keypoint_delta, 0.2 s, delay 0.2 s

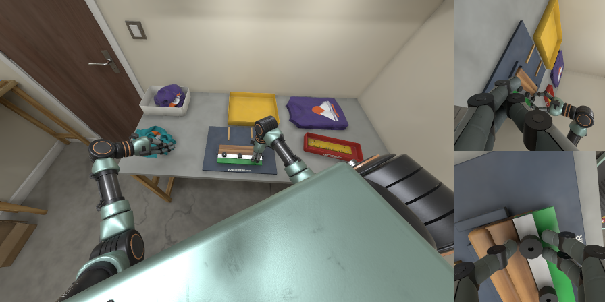R 157 697 410, 0 100 0, -30 0 -95, 28, tips 0 -23 145, 12 22 146, -12 22 147. L -252 546 386, 69 50 52, 40 -87 30, 0, tips 0 -27 140, 12 -19 155, -12 -17 154. Base. Camera 1554, 0 85 53, 100 0 0

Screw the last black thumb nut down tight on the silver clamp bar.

R499499500479500478520500522t500509498i500493499m500491498 Lt500493495i500505498m500504500 B500500500
